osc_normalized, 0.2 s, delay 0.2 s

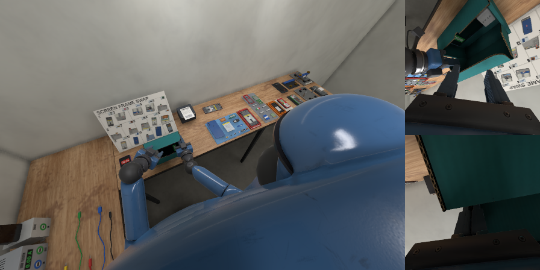R 561 -138 101, 98 -12 -14, 13 99 4, 6. L 483 17 207, 60 -41 -69, 77 54 34, 49. Base. Camera 91 -35 835, 48 -28 -83, -50 -87 0

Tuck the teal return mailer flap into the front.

[0.000, 0.000, 0.000, 0.000, 0.000, 0.000, 0.90, 0.070, -0.103, 0.025, 0.136, 0.088, -0.160, -0.05, 0.000, 0.000, 0.000]
